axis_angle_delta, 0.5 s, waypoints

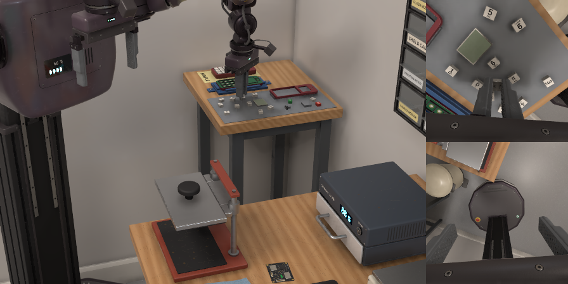R 306 -29 357, 0 0 -100, 0 -100 0, 110. L 84 595 40, 0 0 -100, 20 -98 0, 11. Base. Camera 1346 -782 880, -62 62 -47, 71 70 -1

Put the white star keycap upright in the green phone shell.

right position: 0.0 0.0 0.0; rotation: 0.47 -0.87 -0.12 0.1
left position: -11.5 4.5 0.5; rotation: 0.00 0.00 -1.00 34.5; gripper: 0.8
base: 0.0 0.0 0.0
